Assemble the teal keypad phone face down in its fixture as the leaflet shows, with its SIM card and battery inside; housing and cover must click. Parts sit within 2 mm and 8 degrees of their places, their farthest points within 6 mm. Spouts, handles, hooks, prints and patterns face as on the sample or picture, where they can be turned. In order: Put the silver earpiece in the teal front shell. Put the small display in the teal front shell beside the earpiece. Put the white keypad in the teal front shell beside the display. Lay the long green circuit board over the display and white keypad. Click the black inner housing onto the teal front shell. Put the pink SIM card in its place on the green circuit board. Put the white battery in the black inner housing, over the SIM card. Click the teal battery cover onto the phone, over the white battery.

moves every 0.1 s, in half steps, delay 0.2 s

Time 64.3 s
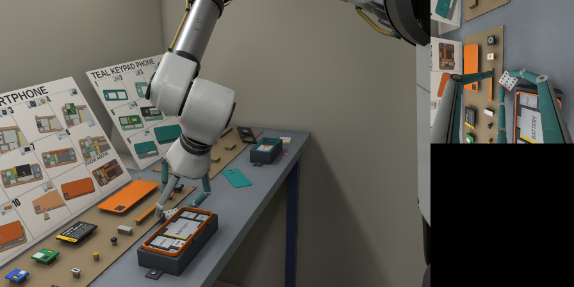C519 R473599438468584543544554428040t500472700i522512701m477512701e519471463

R523444529
hold
hold
R500498498
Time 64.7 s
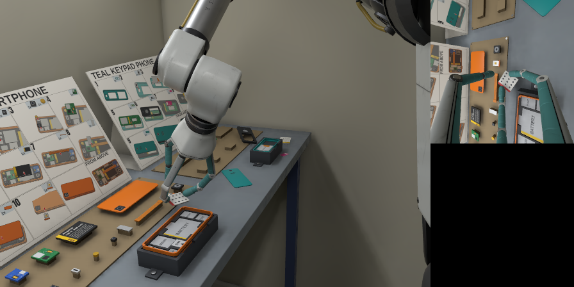C519 R476591442467584542546553429040t500472700i522512701m477512701e529465466

hold
hold
hold
R519484523500496498500
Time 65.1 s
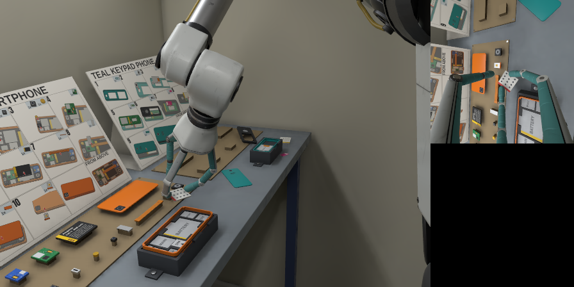C519 R476590443467584542547553429040t500472700i522512701m477512701e530465467

R536470549500492498500
R552462569498490498500e673510554
R556468571498488498500e684526547
R549478563499488496500e652510527
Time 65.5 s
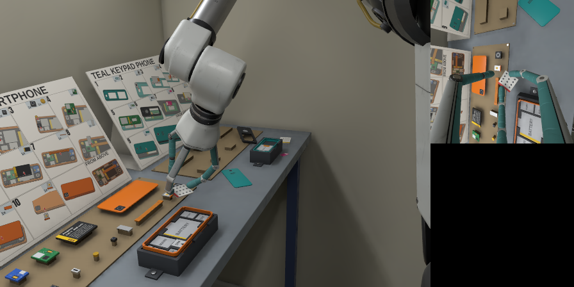C519 R480587448467585542549553431040t500472700i522512701m477512701e545464471

R545484558499488496500e605470497
R550484569501488494500e568418470
R563484589501484494500e551380446
R577484606499482492500e539368432
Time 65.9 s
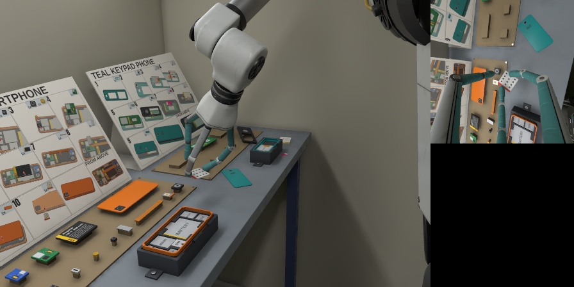C519 R488584459465586537555551434040t500472700i522512701m477512701e566461473

R586486618499480492500e521376428
R588490622499478492500e494398433
R588494622499476492500
R586496620499476490500
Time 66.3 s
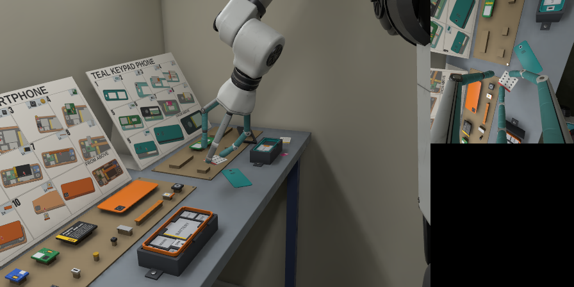C519 R498582474465587534563549439040t500472700i522512701m477512701e571444465

R586496618499476490500
R586500618501478492500
R584502615501478492500e451514508
R585508613501480492500e469532524
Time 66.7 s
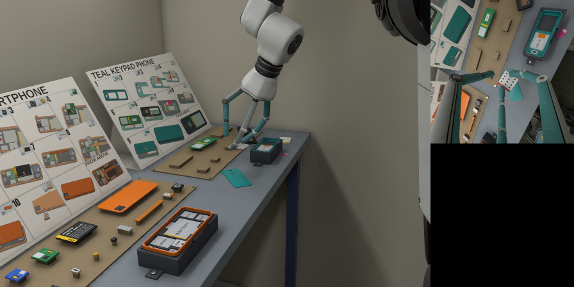C519 R513582494465589528573545448040t500472700i522512701m477512701e565433456

R583510609501484492500e482544534
R576516600501486494500
R566522585500490496500
R551524563502492496500
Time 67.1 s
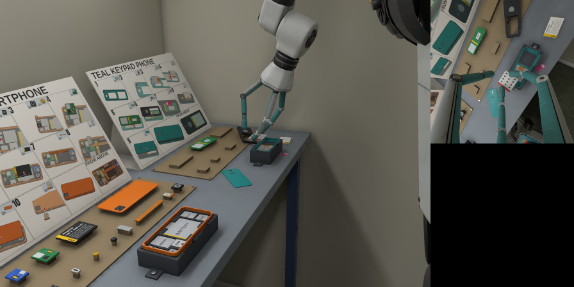C519 R527584514466591524581541458040t500472700i522512701m477512701e559435458

R531524538
R514518516
hold
hold
